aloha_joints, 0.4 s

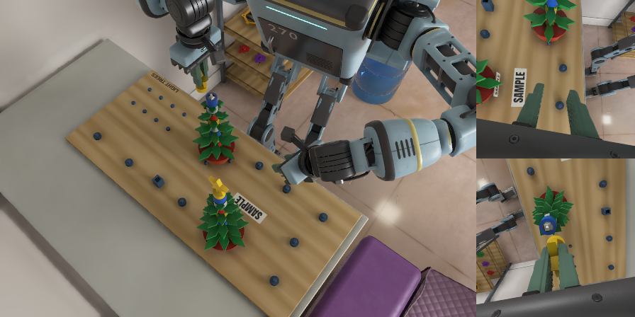R joints 144 30 -92 101 -64 96 -8, 447 -108 341, -1 0 -100, 99 -17 -1, 9. L joints 135 46 -113 101 134 -62 110, 479 141 204, -18 -54 -82, -94 34 -1, 32. Torso joints 409. Base. Camera 924 278 1007, -43 -26 -86, -51 86 -1
[2.349, 0.799, -1.965, 1.756, 2.338, -1.089, 1.917, 0.29, 2.517, 0.516, -1.614, 1.767, -1.109, 1.681, -0.134, 0.09, 0.409, 0.000, 0.000, 0.000]

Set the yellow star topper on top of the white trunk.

[2.348, 0.800, -1.965, 1.756, 2.338, -1.089, 1.916, 0.29, 2.520, 0.493, -1.626, 1.765, -1.106, 1.662, -0.084, 0.00, 0.410, 0.000, 0.000, 0.000]
